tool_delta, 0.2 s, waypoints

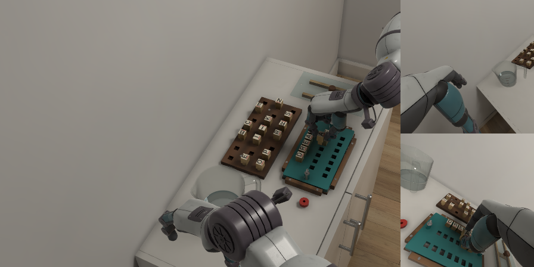R 218 1158 981, -7 100 3, -86 -8 50, 3, tips 21 42 153, 24 75 155, 9 56 78. L -76 934 527, -1 100 0, 76 0 -65, 119, tips 22 14 152, 30 -130 154, 6 -130 154. Camera 1242, -7 75 65, 100 9 0

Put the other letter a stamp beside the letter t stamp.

R499496514501500500497t501510497i501490497m500500500 L500500501500500500500
